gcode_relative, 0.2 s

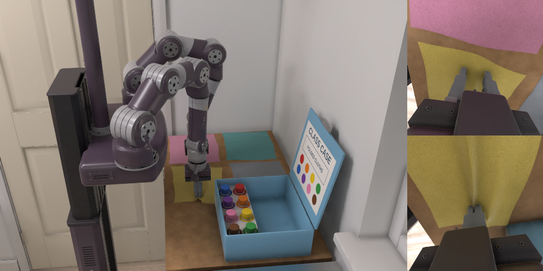R 257 41 13, 0 0 -100, 100 0 0, 2. L 268 212 22, 1 0 -100, 100 0 1, 35. Base. Camera 162 -1272 1009, 8 87 -49, 100 -10 -1

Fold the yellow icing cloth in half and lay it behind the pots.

T1 G91 G1 X0.0 Y0.0 Z0.0 A0.0 B0.0 C0.0 S0.1
T2 G91 G1 X0.0 Y0.0 Z3.3 A0.0 B0.0 C0.0 S65.6
